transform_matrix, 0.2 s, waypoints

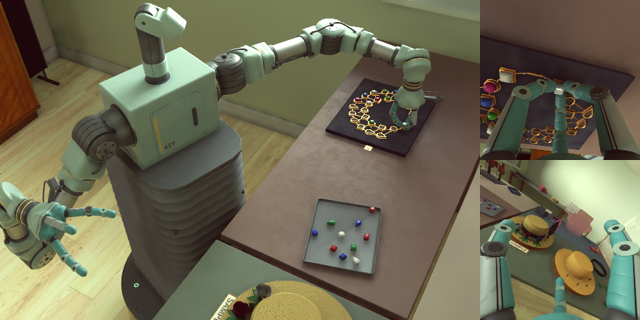R 314 -383 293, 90 43 -7, 43 -90 5, 142, tips 0 -82 147, 71 41 147, -71 41 147. L 346 707 36, 1 0 -100, 90 -44 1, 14, tips 0 15 146, 13 -8 146, -13 -7 146. Base. Camera 1154 -557 1222, -60 43 -68, 62 78 -6
right matrix: 0.041 0.431 0.901 0.314 0.080 -0.901 0.427 -0.383 0.996 0.054 -0.071 0.293; gripper: 0.142; thumb: 0.000 -0.082 0.147; index: 0.071 0.041 0.147; middle: -0.071 0.041 0.147
left matrix: 0.440 0.898 0.007 0.346 0.898 -0.440 0.000 0.707 0.003 0.006 -1.000 0.036; gripper: 0.014; thumb: 0.000 0.015 0.146; index: 0.013 -0.008 0.146; middle: -0.013 -0.007 0.146
base: 0.000 0.000 0.000

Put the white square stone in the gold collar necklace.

right matrix: 0.040 0.431 0.901 0.314 0.079 -0.901 0.427 -0.383 0.996 0.054 -0.070 0.293
left matrix: 0.440 0.898 0.004 0.345 0.898 -0.440 -0.003 0.706 -0.001 0.005 -1.000 0.034; gripper: 0.000; thumb: 0.000 0.014 0.145; index: 0.012 -0.007 0.145; middle: -0.011 -0.006 0.145
